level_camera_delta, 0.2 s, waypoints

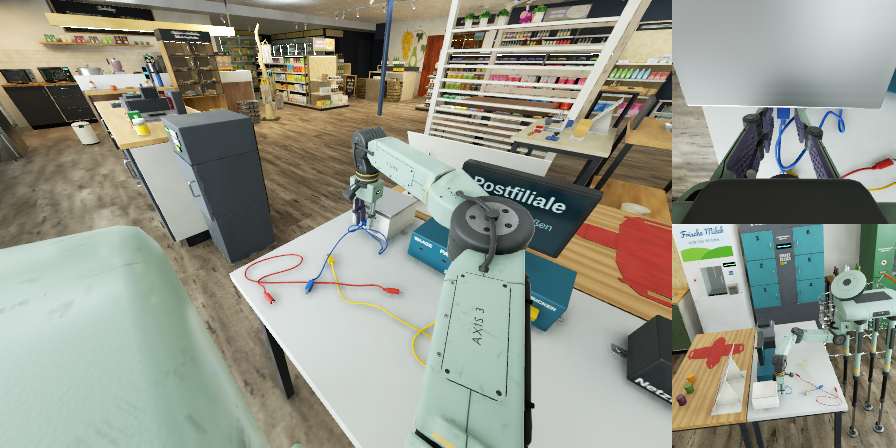R 91 417 606, 3 100 4, 69 1 -72, 28. Base. Camera 476, 0 58 82, 100 0 0

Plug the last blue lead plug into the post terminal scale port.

R498490499 B500500500
